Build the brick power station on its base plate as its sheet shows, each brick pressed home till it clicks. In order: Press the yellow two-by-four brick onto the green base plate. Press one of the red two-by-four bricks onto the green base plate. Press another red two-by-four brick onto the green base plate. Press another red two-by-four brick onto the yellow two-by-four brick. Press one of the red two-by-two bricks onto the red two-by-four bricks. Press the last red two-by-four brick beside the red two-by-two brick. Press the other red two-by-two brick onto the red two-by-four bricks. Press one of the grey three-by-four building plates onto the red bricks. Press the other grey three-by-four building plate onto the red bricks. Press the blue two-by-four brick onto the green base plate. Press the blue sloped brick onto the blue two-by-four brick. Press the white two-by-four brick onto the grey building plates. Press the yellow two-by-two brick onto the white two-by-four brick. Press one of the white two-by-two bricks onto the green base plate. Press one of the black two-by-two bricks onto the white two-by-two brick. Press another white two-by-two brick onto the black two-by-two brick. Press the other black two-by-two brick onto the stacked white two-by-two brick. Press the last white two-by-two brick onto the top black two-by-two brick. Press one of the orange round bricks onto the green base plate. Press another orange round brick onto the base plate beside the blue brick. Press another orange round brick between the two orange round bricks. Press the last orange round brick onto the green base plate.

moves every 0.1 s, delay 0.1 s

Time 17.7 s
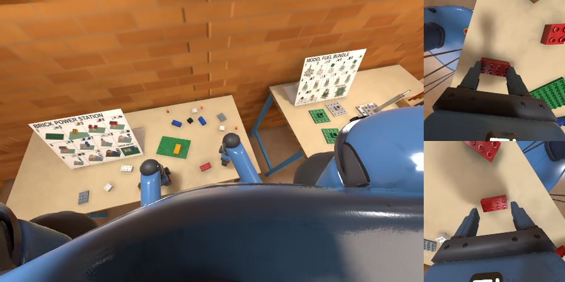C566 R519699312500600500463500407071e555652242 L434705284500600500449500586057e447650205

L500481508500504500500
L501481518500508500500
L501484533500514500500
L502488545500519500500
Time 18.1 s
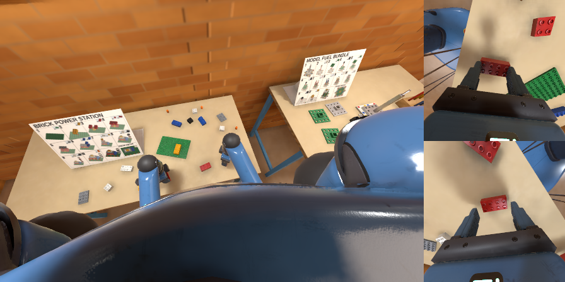C566 R519699312500600500463500407071e555652242 L434697288500600500454500589057e446651210

L502492551499521500500
L502495551500522500500
L502498551501522500500
L502502548501521500500
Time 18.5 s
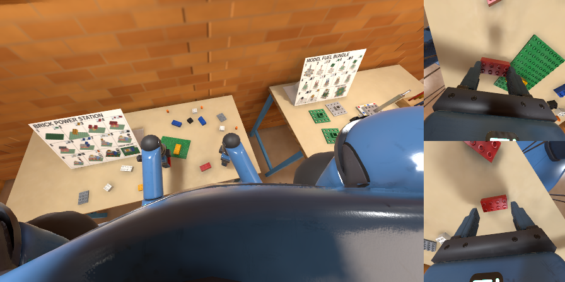C566 R519699312500600500463500407071e555652241 L435693309500600499484501599057e443653232

L501504541500518500500
L501504533500514500500
L501503521501509500500
L501503511501505500500
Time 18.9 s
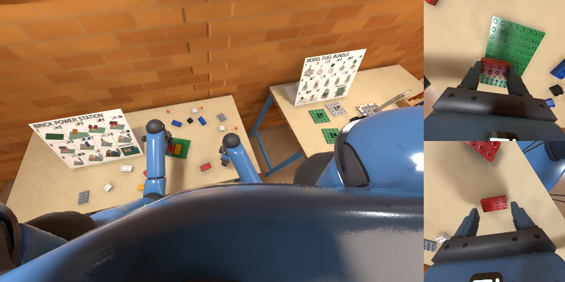C566 R519699312500600500463500407071e555652242 L436695327500600499512501599057e441651250

L500507504
L500512501
L500512500
L500509500
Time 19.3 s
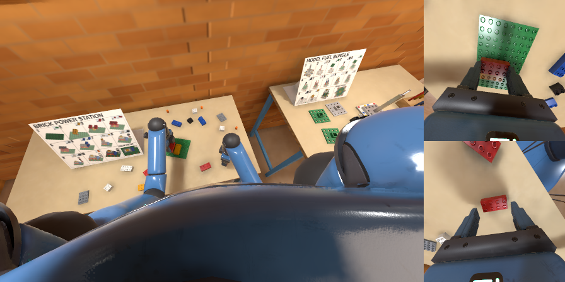C566 R519699312500600500463500407071e555652242 L436699331500600500516500599057e441651252

L500506500
L500503499
L500502499
hold
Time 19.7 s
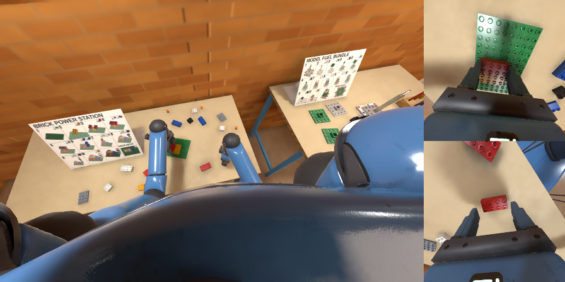C566 R519699312500600500463500407071e555652242 L436701330500600500516500599057e441651251

hold
hold
L501500500
L502501500
L502501499
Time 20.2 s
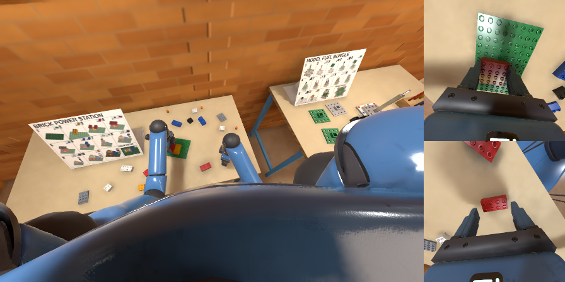C566 R519699312500600500463500407071e555652242 L436702330500600500516500599057e442651251

L501501499
L500501500
L500502500
hold
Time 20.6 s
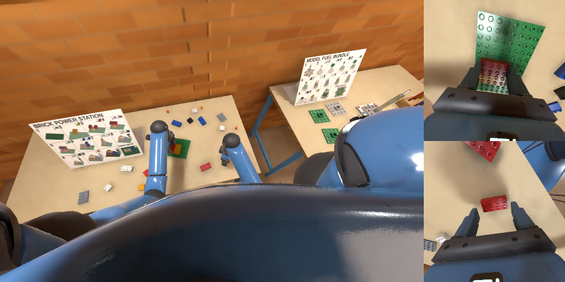C566 R519699312500600500463500407071e555652242 L436703330500600500516500599057e442651251

L500502501
L500505500
L500510500
L500513499
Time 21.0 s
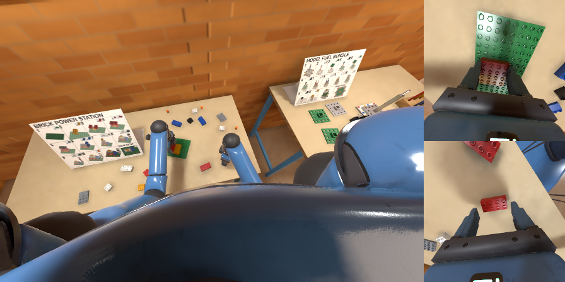C566 R519699312500600500463500407071e554652242 L436703331500600500516500599057e441651252

L500514499
L500513499
hold
hold
R499506502 L500507499
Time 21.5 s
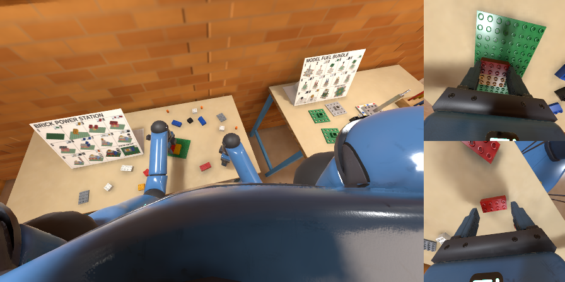C566 R519699313500600500463500407071e554652243 L436704331500600500516500599057e441651252

R499511501 L500501499
R500512501 L500500499
R500510500
R500507499
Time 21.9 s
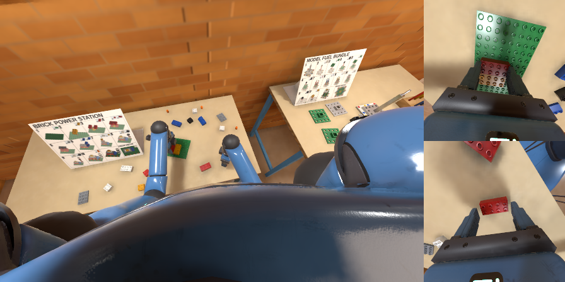C566 R519703312500600500463500407071e555652241 L437703330500600500516500599057e442651250

R500503499500500500460 L500500500500500499510
R500501500500500500460
R500501501500500500460
R500500500500500500460 L500500500
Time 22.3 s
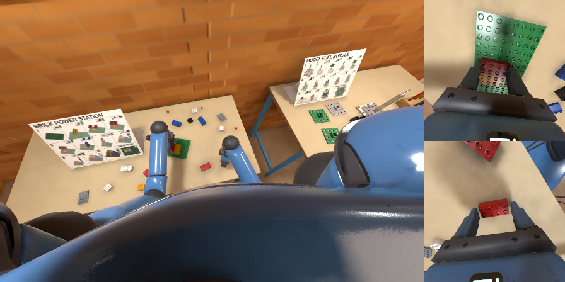C566 R519705312500600500463500407058e555652241 L436703330500600500516500599065e441651251

R500500500500500500490 L500500500500500500500
R500500500500500500490
R500499500500500500490 L500499500
R500492500 L500494500
R498485500 L499489498500499500480
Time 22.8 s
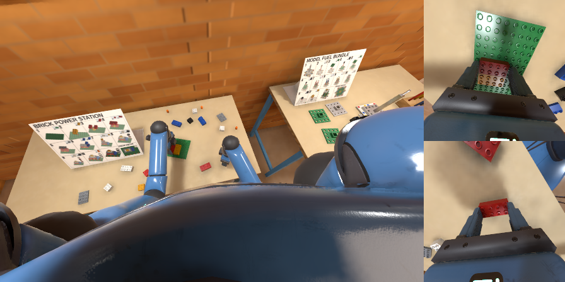C566 R519705312500600500463500407057e555652241 L436703330500600500516500599067e442651251

R491481502 L493489493500495500500
R480480505500498500500 L485492485500490500500
R463483509500496500500 L473491472500482500500
R449488513500495500500 L462490462500475500500
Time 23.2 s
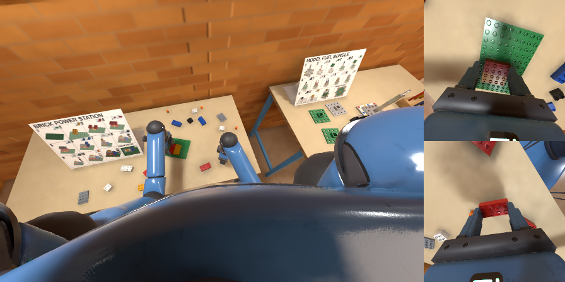C566 R512696314500600500465500406057e552653249 L431699325500600500505500600047e441652245

R443492514500495501500 L457492458499472500500
R442494514500495501500 L456495457499471500500
R442497514500495501500 L457499457500471500500
R443499514500494501500 L459502458500471501500
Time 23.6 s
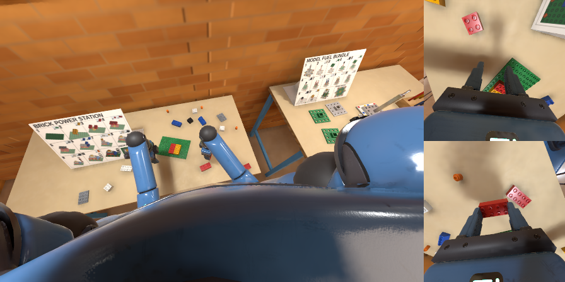C566 R491693319501600500471500404057e543653261 L416695309501600500468500595047e441653235

R443501514500494501500 L465503464499475501500
R444504514500495500500 L472503472499481501500
R452505513500496500500 L481501482499488500500
R463505510500496501500 L489500490499493500500
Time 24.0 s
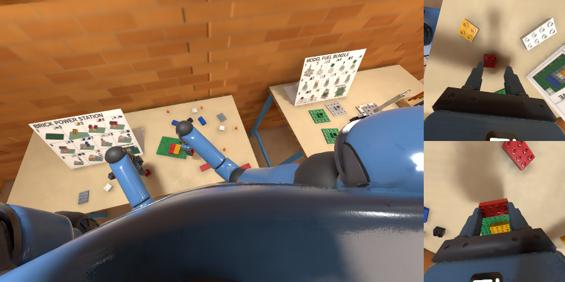C566 R463694325501600500480500402057e521647276 L399696292500600500434500575047e444653228

R476504506 L495499496
R487504503500499501500 L499499499500499501500
R495508502
R499512501
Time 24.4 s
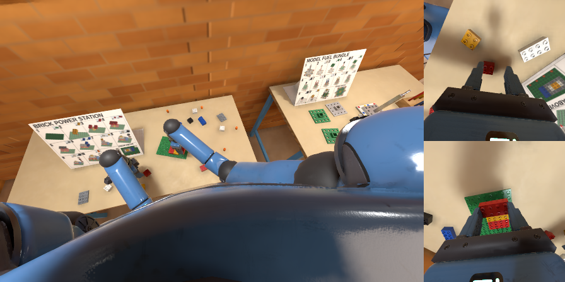C566 R453696327500600500483500401057e516644279 L397696291500600500431500572047e445653228

R500512500 L500500500
R501509500
R501506500
R500503500
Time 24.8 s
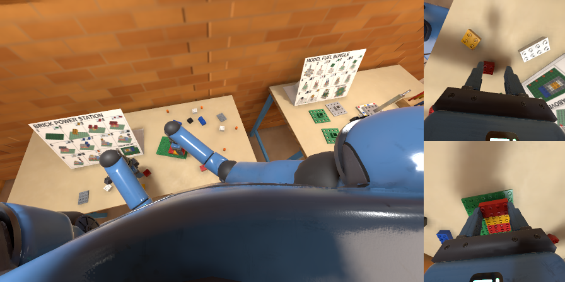C566 R453700328500600500483500401057e516644279 L397696291500600500430500572047e445653228

R500502500
hold
hold
hold
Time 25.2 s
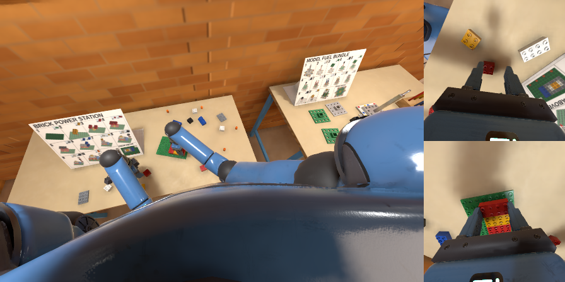C566 R453702328500600500483500401057e516644279 L397696291500600500431500572047e445653228

R498500499
R497500499
R498500500
R499501500
hold
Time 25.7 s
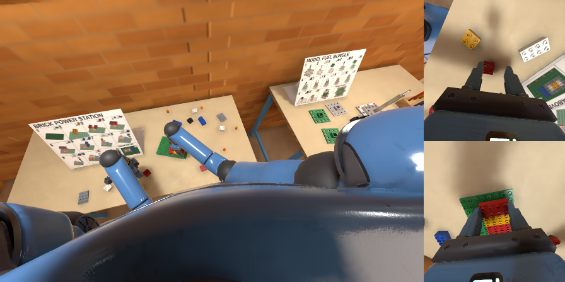C566 R452702328500600500483500401057e516644279 L397696291500600500431500572047e445653228

R500501500
R500502500
R500502499
R500505499
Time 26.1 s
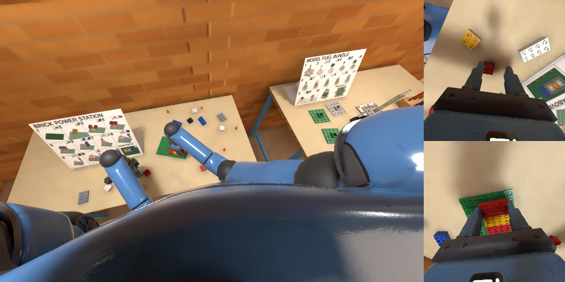C566 R452702328500600500483500401057e516644279 L397696291500600500431500572047e445653228

R500510500
R500513500500500500500
R501515500
R501513500
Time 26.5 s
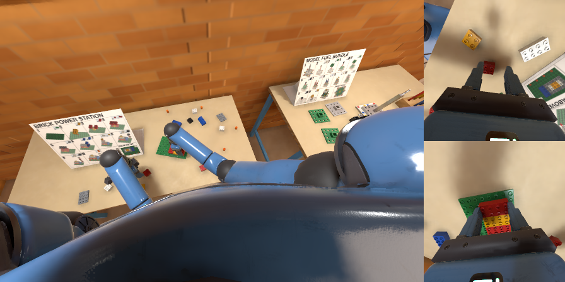C566 R451703328500600500483500401057e515644280 L397696291500600500431500572047e444653229

hold
hold
R501506500
R501501500500500500510
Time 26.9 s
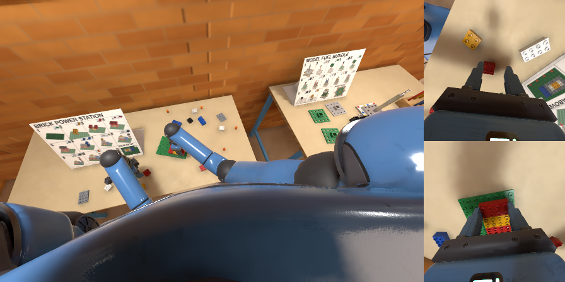C566 R451703328500600500483500401057e515644280 L397696291500600500431500572047e444653229

R501499500
hold
hold
hold
